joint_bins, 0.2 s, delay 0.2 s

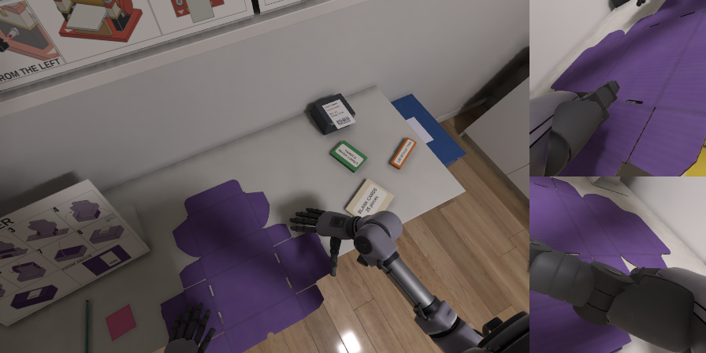R joints -28 19 119 43 -61 -36, 285 -256 842, -6 8 -100, 76 65 1, 96, tips 121 0 40, 30 142 99, 5 153 102, -20 144 98, -44 120 88. L joints -49 1 126 32 -46 -49, 174 198 829, 5 -5 -100, -83 56 -7, 28, tips 55 -104 74, 30 -141 100, 5 -153 102, -20 -145 97, -44 -121 87. Torso joints 651. Base. Camera 215 -25 1662, 38 -18 -91, -42 -91 0

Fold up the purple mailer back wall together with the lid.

156 134 96 163 110 92 255 128 128 128 128 128 128 128 128 128 128 128 128 128 128 128 121 132 119 170 135 82 74 128 128 128 128 128 128 128 128 128 128 128 128 128 128 128 128 128 128 128
